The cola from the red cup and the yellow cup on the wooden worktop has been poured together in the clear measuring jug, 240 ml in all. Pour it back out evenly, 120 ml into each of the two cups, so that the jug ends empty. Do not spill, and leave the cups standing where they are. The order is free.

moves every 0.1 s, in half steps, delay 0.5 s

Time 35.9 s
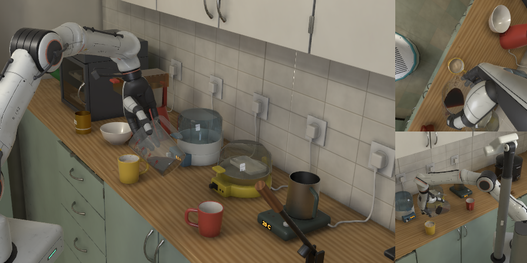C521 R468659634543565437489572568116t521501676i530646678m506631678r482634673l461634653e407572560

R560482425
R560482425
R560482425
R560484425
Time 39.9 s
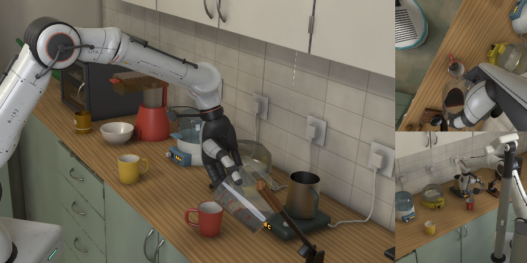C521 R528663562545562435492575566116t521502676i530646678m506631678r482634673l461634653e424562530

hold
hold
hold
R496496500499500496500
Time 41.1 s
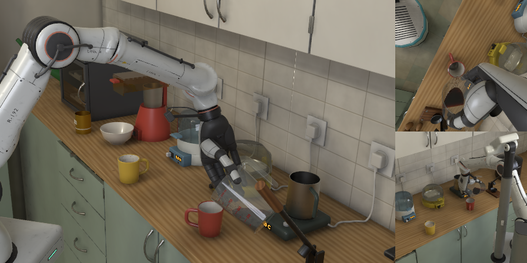C521 R527663562547558433495577563116t521502677i530646678m506631678r482634673l461634653e423562531

R492496503493500488500
R494496502492500490500
R492496503495500491500
R494498500495500493500
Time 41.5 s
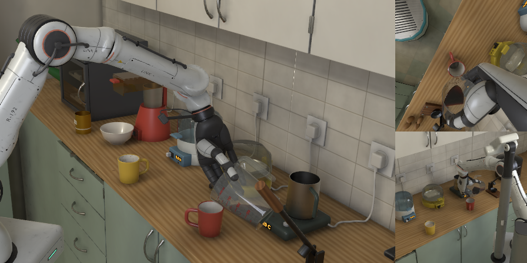C521 R526662563551550430501581559116t521502677i530646678m506631678r482634673l461634653e421561532

R496496500496498495500
R496498501496500495500
R496496501496500495500
Rt503535500i499486504
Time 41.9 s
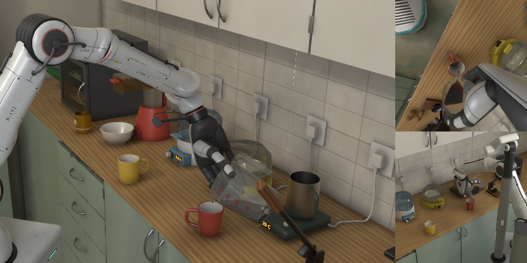C521 R526662564555543428507583555116t521502677i530646678m506631678r482634673l461634653e420561534

R497496499499500496500
R497498497498500494500
Rt501531499i500484504m500487498
R496496500497500497500
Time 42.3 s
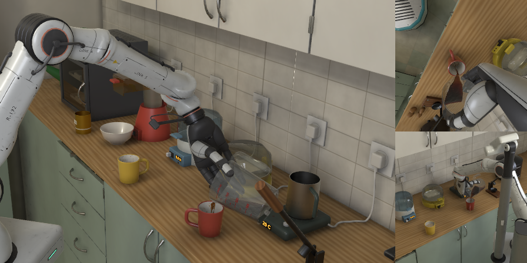C521 R525662564556539427509584553116t521502677i530646678m506631678r482634673l461634653e419561535

R496496500497500497500
R496498500499500496500
R497498499499500496500
R497496499499500496500
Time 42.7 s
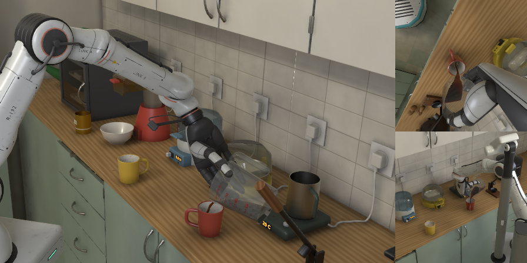C521 R525662564557537427511585552115t523504677i530647677m506633678r482634673l461634653e419561535

R496498501497500497500
R496498500496500495500
R496498500
R496496500499500496500t499530499
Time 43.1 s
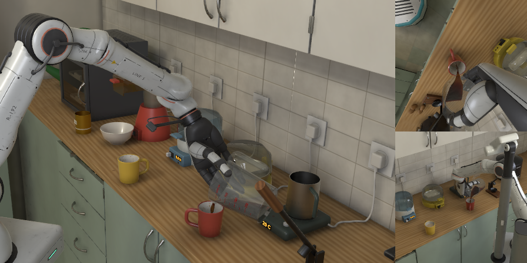C521 R525661564558535426513585551114t523505677i530647677m506633678r482634673l461634653e419561535

R497496499499500496500
R497498499496500495500
R496498500
R496498500497500497500
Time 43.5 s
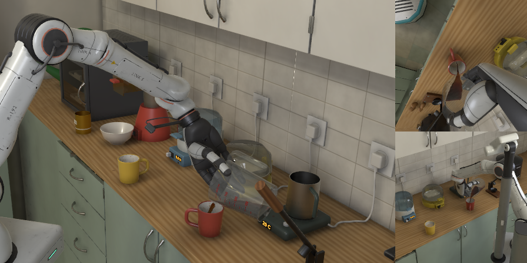C521 R525661564558532425515586549114t523505677i530647677m506633678r482634673l461634653e418562536

R497496499498500494500
R496498500498500494500
hold
R496498500497500497500
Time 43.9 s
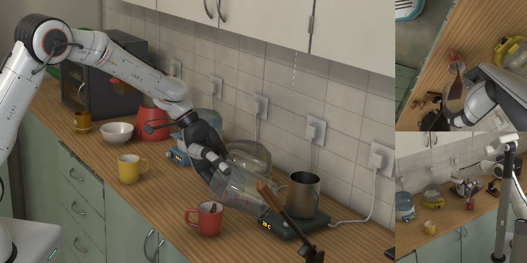C521 R524661565559530425517586547114t521505677i530647678m506634678r482634673l461634653e418562537

R496498500496500495500
R496498500496500495500
R496496500496500495500
R496496501496500495500
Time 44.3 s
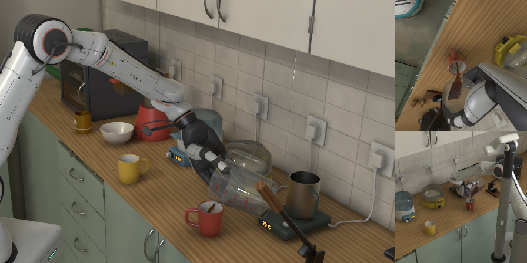C521 R524661565560527424519587546114t521505677i530647678m506634678r482634673l461634653e418562537

R496496501497500492500t502530499
R494498502497498492500
R494498500495498493500
R494496500495500493500
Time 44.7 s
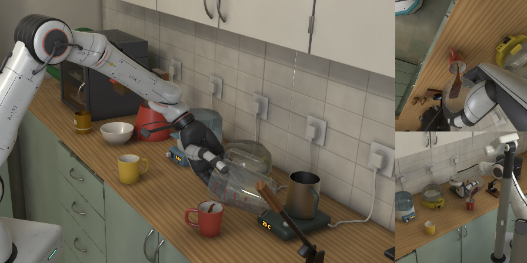C521 R524661565560523424522587544114t521505677i530647678m506634678r482634673l461634653e418562538

R494498500496500495500
R494498502495500493500
R494498502495500491500
R492500503495500491500
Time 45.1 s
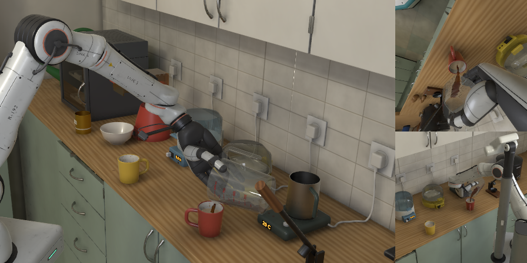C521 R523660566562518424526587542114t521505677i530647678m506634677r482634673l461634653e417563539

R492500501495500493500
R494498502493500494500
R496498500495500493500
R496498500t501532499i499482505m500486500r500499500l500501500
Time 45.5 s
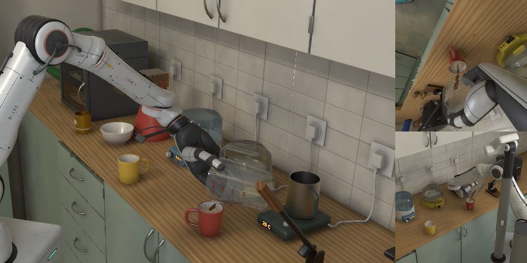C521 R522660566563512423530587538114t522505677i530647678m506634677r482634673l461634653e417564541

hold
hold
hold
hold
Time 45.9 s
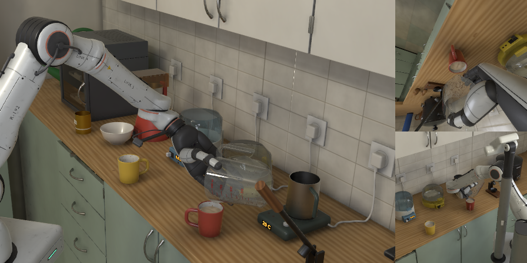C521 R522660567563506422535587535114t522505677i530647678m506634677r482634673l461634653e417565543

hold
hold
hold
hold
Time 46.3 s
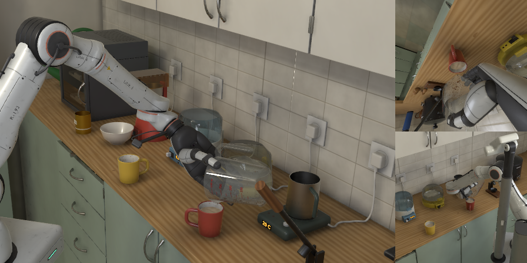C521 R521660567563506423535587535115t521503677i530647677m505632678r482633673l461634652e417565543

hold
hold
hold
hold
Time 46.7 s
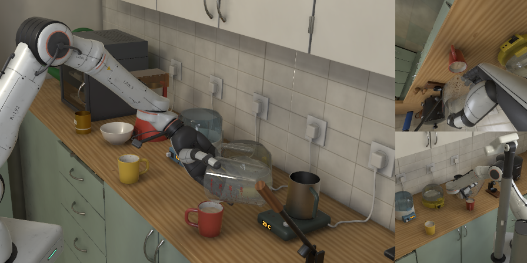C521 R521660567563506423535587535115t521503677i530647677m505632678r482633673l461634652e417565543

hold
hold
hold
hold
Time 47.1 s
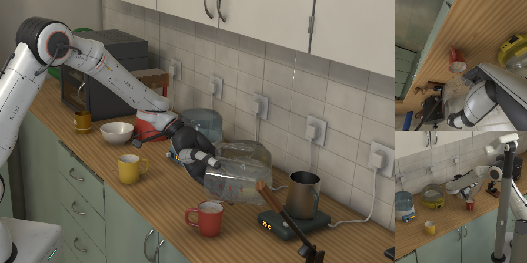C521 R521660567563506423535587535115t521503677i530647677m505632678r482633673l461634652e417565543

hold
hold
R499498498
R500496496501500504500
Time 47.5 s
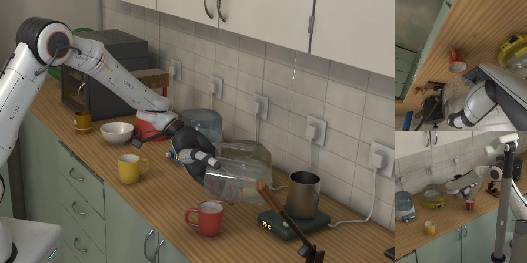C521 R521660567563506423535587535115t521503677i530647677m505632678r482633673l461634652e417565543

R504494494505500509500
R507492491512500515500
R510490488514502520500
R514490486517500522500
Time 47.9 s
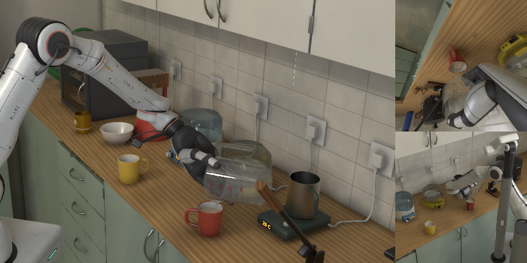C521 R521660567563506423535587535115t521503677i530647677m505632678r482633673l461634652e417565543

R513490489517500522500
R502484499516500520500
R488476515516500520500
R471470532517502522500
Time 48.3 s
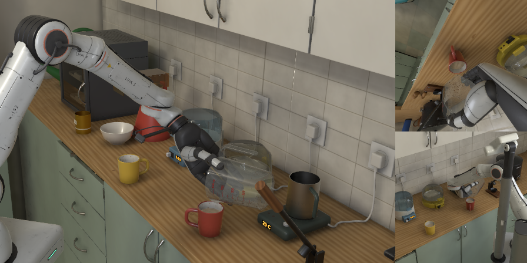C521 R523660565561519423525588541115t521503677i530647677m505632678r482633673l461634652e417563539

R458466543518504525500
R453468547519504527500
R453470547519502529500
R456474544520502531500
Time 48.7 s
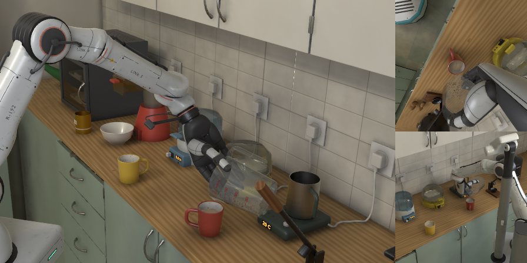C521 R523658566557537427511585552115t521503677i530647677m505632678r482633673l461634652e417560535

R460474542522504530500
R462478542522504530500
R461480540522502530500
R463484537520502531500
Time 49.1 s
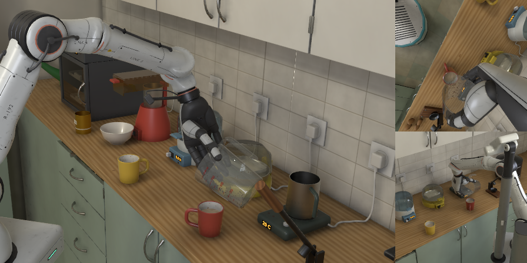C521 R514652577547558433494577563115t521503677i530647677m505632678r482633673l461634652e416560534

R463488537520502531500
R463490539520502531500
R463492537521502533500
R463496537523502532500
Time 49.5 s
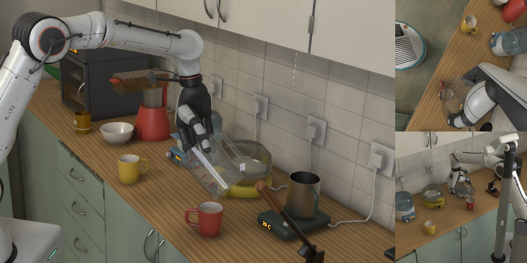C521 R505649588531577445478562575115t521503677i530647677m505632678r482633673l461634652e419561534

R460500541523502532500
R458506543520500531500
R458516543520500531500
R458532543520502531500t503534499i499482504m500488499
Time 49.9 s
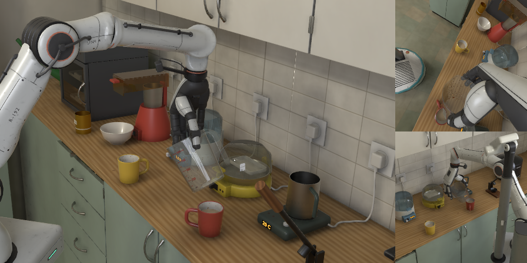C521 R496647597511590458466543583115t521503677i530647678m505632678r482633673l461634652e424564535

R458544543520502531500
R466560534515500524500
R473570525513502517500
R482562515
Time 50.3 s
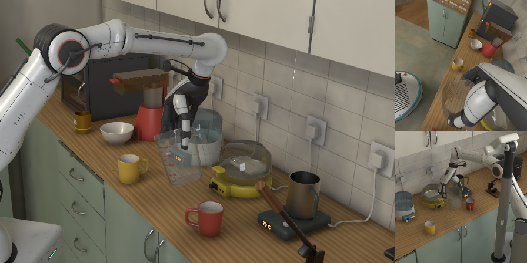C521 R487649608489596473458520589115t521503677i530647678m505632678r482633673l461634652e429568537

R489548506
R492534501500500500500
R495524498
R497512499
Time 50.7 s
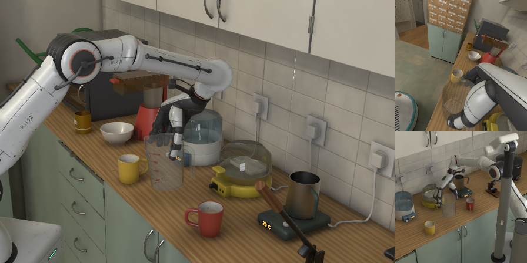C521 R479661617472595485457501590116t521501676i530646678m505630678r482633673l461634652e434574540

R497508499
R497508499
R497508497
hold
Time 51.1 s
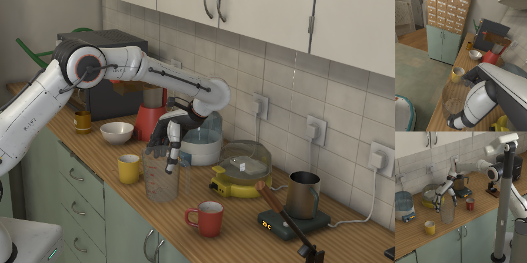C521 R478669618471595486457500590116t521501676i530646678m505630678r482633673l461634652e436576541

Rt504536499i499484504m501491499
hold
hold
R497496499
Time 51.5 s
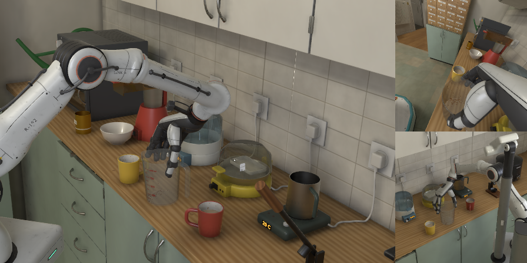C521 R478671618471595486457500590116t521501676i530646678m505630678r482633673l461634652e436577542

hold
hold
hold
R497498499t503533500i499487503m500492499
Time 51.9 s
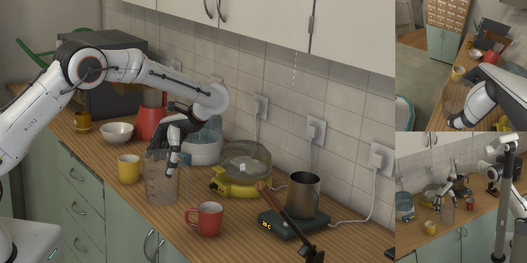C521 R478671618471595486457500590116t521501676i530645678m506630678r482633673l461634652e436577542

Rt501515501i500494502m500496500
Rt500499500i500501500m500501500
R499498496r500501500l500501500
Rt500499500i500502499m500502500r500502500l500502499
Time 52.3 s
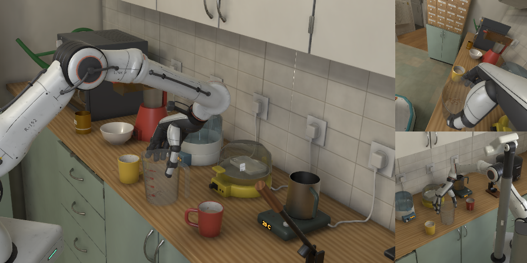C521 R478671618471595486457500590116t521501676i530645678m506630678r482633673l461634652e436577542

Rt500499500i500503499m500502500r500504500l500502499
R497498499t500498500i500509497m500504500r500505500l500504498
Rt501492501i500513494m500512500r500510500l499510495
Rt501483498i500517490m500517499r500515499l499515492
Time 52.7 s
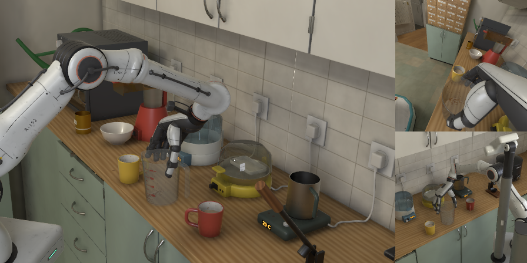C521 R478671618471595486457500590119t521498676i530646678m505632678r482633673l461635652e436577542

Rt500482495i500512491m500519496r500517496l499515492
Rt500481491i500519486m500518492r500513494l499518489
Ri500511491r500510494l499513492
Ri500506494r500508495
